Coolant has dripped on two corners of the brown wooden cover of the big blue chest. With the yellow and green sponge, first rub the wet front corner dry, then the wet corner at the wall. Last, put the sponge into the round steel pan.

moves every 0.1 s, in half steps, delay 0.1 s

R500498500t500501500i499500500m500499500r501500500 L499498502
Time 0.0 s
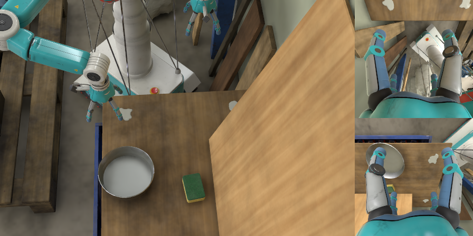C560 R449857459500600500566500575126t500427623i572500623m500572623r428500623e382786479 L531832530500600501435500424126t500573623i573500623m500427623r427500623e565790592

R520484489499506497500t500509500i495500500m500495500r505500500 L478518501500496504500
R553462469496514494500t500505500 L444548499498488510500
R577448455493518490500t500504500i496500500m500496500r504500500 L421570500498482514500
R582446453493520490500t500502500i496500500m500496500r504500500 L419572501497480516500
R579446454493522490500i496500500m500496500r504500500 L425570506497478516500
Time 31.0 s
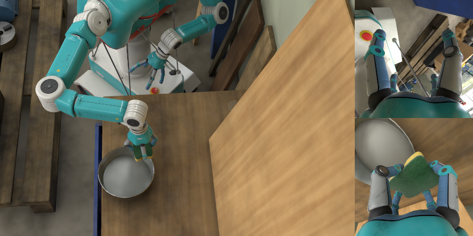C560 R479897441506600495598495522048t500465624i538500624m500527624r461500624e407848464 L478943549450583474511477403126t500573623i573500623m500427623r427500623e551916615

R471498467i490500498r511500498
R445500437
R437506424
R443516431r510500498
R460538452m500494498
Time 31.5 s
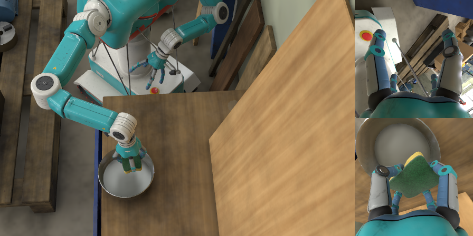C560 R469898427506600495598495521047t500466624i538500624m500527624r461500624e403846466 L478943549450583474511476403126t500573623i573500623m500427623r427500623e551916615

R480558476t500504499
R495564491i491500499r509500499
R499556497
R500544500
R500534500r510500498
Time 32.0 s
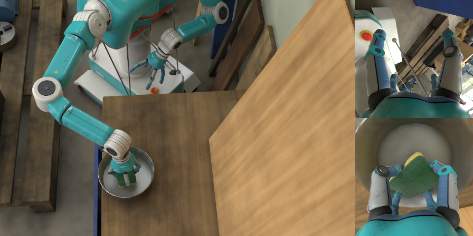C560 R465915422505600495598496522047t500466624i538500624m500526624r461500624e403853466 L478943549450583474511477403126t500573623i573500623m500427623r427500623e551916615

R502516501499500497500
hold
hold
hold
hold
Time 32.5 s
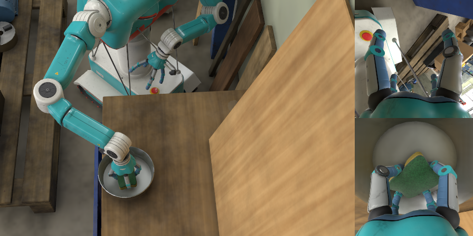C560 R465917422506600495597495522047t500466623i538500624m500526624r461500624e403854466 L478943549450583474511476403126t500573623i573500623m500427623r427500623e551916615

Rt500497501i498500500m500503501r503500500
Rt500485501i511500500m500520501r490500500
Rt500477499i519500499m500530499r482500499
Rt500480498i517500498m500528497r483500498
Rt500489499i513500498m500517498r487500498
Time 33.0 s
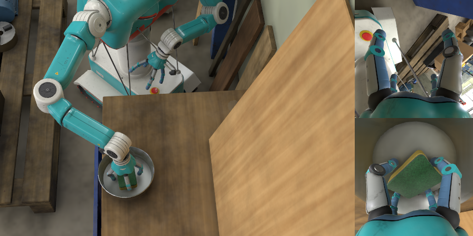C560 R465917422506600495597495522087t500448624i552500624m500548625r448500624e403854466 L478943549450583474511476403126t500573623i573500623m500427623r427500623e551916615

Ri505500499m500507499r495500500
Ri501500500r499500500
Ri499500500
Rr501500500
R499494502i499500500r501500500
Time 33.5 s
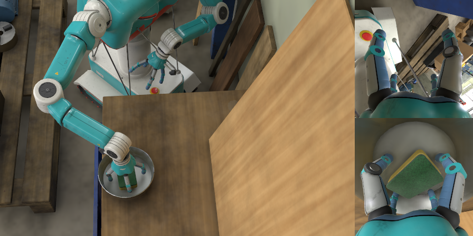C560 R465917422506600495597495522105t500441623i560500623m500559623r440500623e403854466 L478943549450583474511476403126t500573623i573500623m500427623r427500623e551916615

R497472501502500501500
R497444501
R497416501
R497400503
R494390504
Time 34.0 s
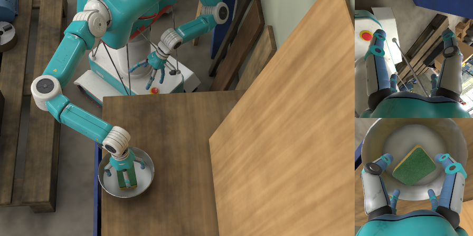C560 R465904422506600496598495522105t500441623i559500623m500559623r441500623e402849466 L478943549450583474511477403126t500573623i573500623m500427623r427500623e551916615

R496396505
R497434503
hold
R500496500
hold
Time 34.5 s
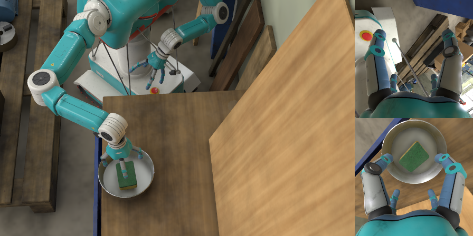C560 R464887423506600496598495522105t500441623i559500623m500559623r441500623e402842466 L478943549450583474511477403126t500573623i573500623m500427623r427500623e551916615

hold
hold
hold
hold
hold
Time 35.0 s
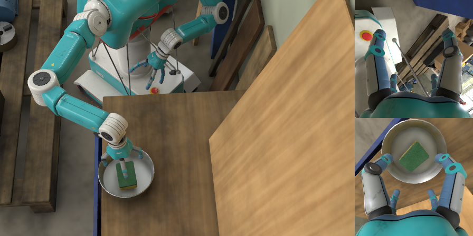C560 R464887423506600496598495521105t500441623i559500623m500559623r441500623e402842466 L478943549450583474511476403126t500573623i573500623m500427623r427500623e551916615

hold
hold
hold
hold
hold
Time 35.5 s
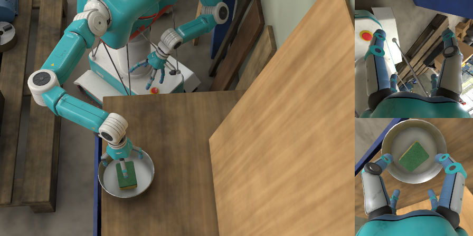C560 R464887423506600496598495521105t500441623i559500623m500559623r441500623e402842466 L478943549450583474511476403126t500573623i573500623m500427623r427500623e551916615

hold
hold
hold
hold
hold
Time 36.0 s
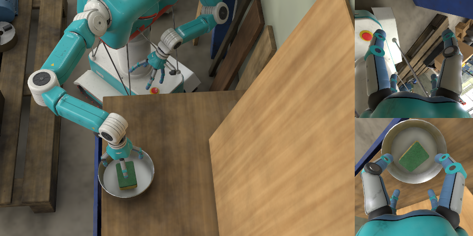C560 R464887423506600496598495521105t500441623i559500623m500559623r441500623e402842466 L478943549450583474511476403126t500573623i573500623m500427623r427500623e551916615

done
